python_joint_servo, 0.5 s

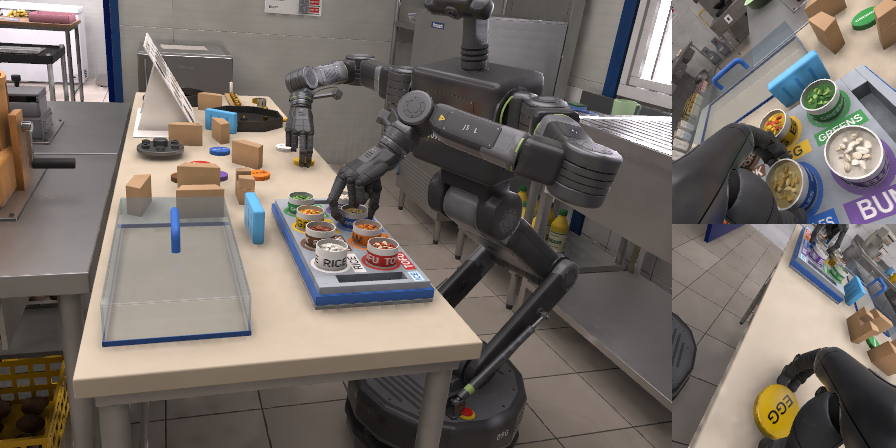R joints 100 109 -93 133 112 -58 -43, 299 -339 15, 0 0 -100, 50 86 0, 58, tips 15 9 125, 24 82 126, 6 83 125, -9 40 66, -22 39 59. L joints 95 51 -78 121 60 -78 57, 504 157 60, 1 1 -100, -98 22 0, 47, tips 15 -15 124, 24 -77 125, 5 -77 125, -10 -43 55, -22 -41 51. Torso joints 175. Base. Camera 1167 975 457, -56 -74 -37, -81 58 8
right.servo_j([1.744, 1.898, -1.625, 2.313, 1.960, -1.020, -0.758])
right.gripper.move(0.058)
right.move_thumb(0.015, 0.009, 0.125)
right.move_index(0.024, 0.082, 0.126)
right.move_middle(0.006, 0.083, 0.125)
right.move_ring(-0.009, 0.040, 0.066)
right.move_little(-0.022, 0.039, 0.059)
left.servo_j([1.652, 0.895, -1.354, 2.110, 1.047, -1.365, 0.999])
left.gripper.move(0.047)
left.move_thumb(0.015, -0.015, 0.124)
left.move_index(0.024, -0.077, 0.125)
left.move_middle(0.005, -0.077, 0.125)
left.move_ring(-0.010, -0.043, 0.055)
left.move_little(-0.022, -0.041, 0.051)
torso.move(0.175)
base.move(0.000, 0.000, 0.000)

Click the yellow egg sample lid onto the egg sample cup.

right.servo_j([1.744, 1.898, -1.624, 2.313, 1.960, -1.021, -0.757])
right.gripper.move(0.038)
right.move_thumb(0.016, 0.025, 0.123)
right.move_index(0.023, 0.072, 0.125)
right.move_middle(0.006, 0.073, 0.124)
right.move_ring(-0.009, 0.040, 0.065)
right.move_little(-0.021, 0.039, 0.058)
left.servo_j([1.730, 1.035, -1.263, 2.094, 1.232, -1.388, 0.835])
left.gripper.move(0.066)
left.move_thumb(0.015, -0.006, 0.124)
left.move_index(0.024, -0.087, 0.125)
left.move_middle(0.005, -0.087, 0.125)
left.move_ring(-0.010, -0.042, 0.060)
left.move_little(-0.022, -0.040, 0.053)
